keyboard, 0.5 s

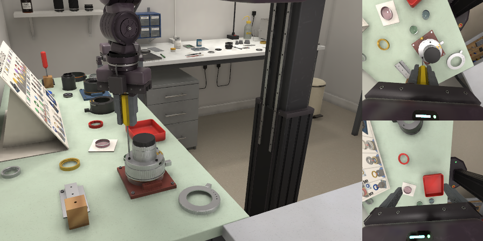R -186 297 984, 0 100 0, 91 0 41, 110. L -122 297 682, 1 100 0, 97 -1 -26, 20. Base. Camera 471, 0 40 92, 100 -1 0

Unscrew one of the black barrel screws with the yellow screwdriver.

L> f7 q7 x20
